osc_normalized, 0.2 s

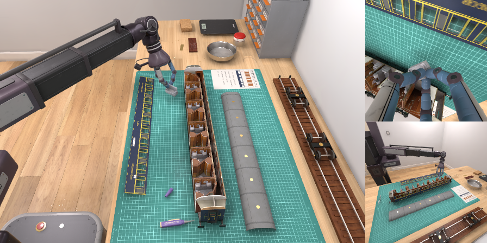R 569 -571 804, -26 -29 -92, 95 -25 -19, 2, tips 0 -9 146, 7 3 144, -9 5 146. Camera -335 -613 1521, 69 -2 -72, -3 -100 0

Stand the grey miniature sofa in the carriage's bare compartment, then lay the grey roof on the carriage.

[0.002, 0.000, 0.008, -0.016, 0.003, 0.200, 1.00, 0.000, 0.000, 0.000, -0.004, -0.007, -0.001, 0.006, -0.007, 0.000]
